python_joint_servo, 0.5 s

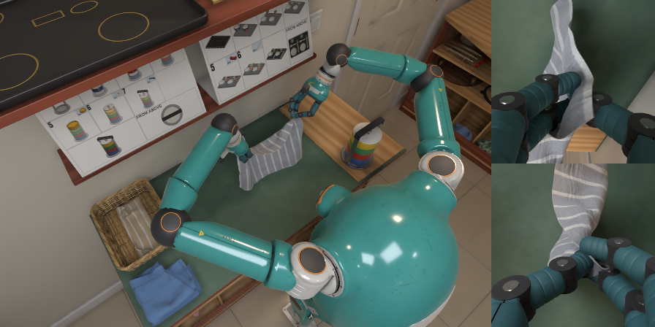R joints 94 66 -59 100 119 -76 47, 459 -96 326, 2 53 -85, 99 14 10, 0, tips 0 7 140, 12 13 143, -12 12 150. L joints 98 68 -70 107 106 -75 -108, 466 131 272, 13 -29 -95, 98 21 7, 0, tips 0 6 145, 12 -2 147, -12 -1 145. Torso joints 479. Base. Camera -76 447 1148, 48 -29 -83, -55 -83 -3
right.servo_j([1.633, 1.159, -1.027, 1.749, 2.069, -1.324, 0.821])
right.gripper.move(0.000)
right.move_thumb(0.000, 0.007, 0.140)
right.move_index(0.012, 0.013, 0.143)
right.move_middle(-0.012, 0.012, 0.150)
left.servo_j([1.718, 1.188, -1.227, 1.863, 1.850, -1.316, -1.877])
left.gripper.move(0.000)
left.move_thumb(0.000, 0.006, 0.145)
left.move_index(0.012, -0.002, 0.147)
left.move_middle(-0.012, -0.001, 0.145)
torso.move(0.479)
base.move(0.000, 0.000, 0.000)

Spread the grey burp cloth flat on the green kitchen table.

right.servo_j([1.438, 1.257, -0.970, 1.778, 2.179, -1.184, 0.767])
right.move_thumb(0.000, 0.027, 0.126)
right.move_index(0.012, 0.000, 0.138)
right.move_middle(-0.012, -0.021, 0.132)
left.servo_j([1.802, 1.085, -1.253, 1.724, 1.883, -1.535, -2.050])
left.move_thumb(0.000, -0.024, 0.125)
left.move_index(0.012, 0.024, 0.131)
left.move_middle(-0.012, 0.019, 0.133)
